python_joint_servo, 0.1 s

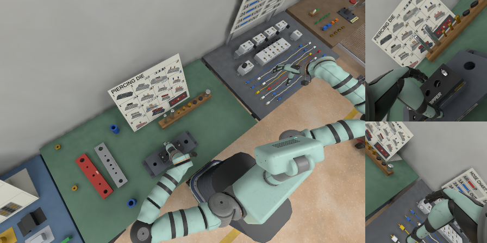R joints 65 144 -44 118 146 -64 23, 376 -440 1123, 0 0 -100, 100 0 0, 81, tips 13 -10 103, 20 89 104, 5 90 105. L joints 73 89 -59 144 82 -89 107, 430 233 918, -1 -1 -100, -100 -1 1, 72, tips 12 2 104, 20 -81 105, 5 -83 105. Torso joints 175. Base. Camera 294 352 1844, 24 -28 -93, -60 -80 8
right.servo_j([1.140, 2.506, -0.773, 2.055, 2.546, -1.120, 0.405])
right.gripper.move(0.081)
right.move_thumb(0.013, -0.010, 0.103)
right.move_index(0.020, 0.089, 0.104)
right.move_middle(0.005, 0.090, 0.105)
left.servo_j([1.272, 1.557, -1.024, 2.511, 1.438, -1.546, 1.872])
left.gripper.move(0.072)
left.move_thumb(0.012, 0.002, 0.104)
left.move_index(0.020, -0.081, 0.105)
left.move_middle(0.005, -0.083, 0.105)
torso.move(0.175)
base.move(0.000, 0.000, 0.000)

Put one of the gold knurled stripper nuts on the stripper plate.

right.servo_j([1.141, 2.506, -0.773, 2.055, 2.546, -1.120, 0.404])
left.servo_j([1.316, 1.574, -1.002, 2.512, 1.513, -1.565, 1.861])
left.gripper.move(0.067)
left.move_thumb(0.012, 0.001, 0.104)
left.move_index(0.020, -0.078, 0.105)
left.move_middle(0.005, -0.079, 0.105)
